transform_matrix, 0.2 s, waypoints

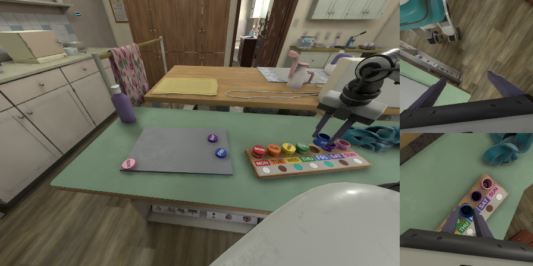R 217 -637 1028, 2 -20 -98, -99 -12 0, 39. L 380 270 1182, 0 0 -100, 0 100 0, 128. Head -32 40. Camera 142 -44 1363, 65 -40 -64, -52 -85 0
right matrix: 0.119 -0.993 0.022 0.217 -0.973 -0.121 -0.197 -0.637 0.198 0.002 -0.980 1.028; gripper: 0.039
left matrix: -1.000 0.000 -0.001 0.380 0.000 1.000 -0.001 0.270 0.001 -0.001 -1.000 1.182; gripper: 0.128
head: -0.550 0.699

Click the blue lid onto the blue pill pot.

right matrix: 0.121 -0.993 0.020 0.218 -0.974 -0.122 -0.193 -0.637 0.194 0.004 -0.981 1.028; gripper: 0.036
left matrix: -1.000 -0.002 -0.001 0.380 -0.002 1.000 -0.001 0.270 0.001 -0.001 -1.000 1.181
head: -0.547 0.701
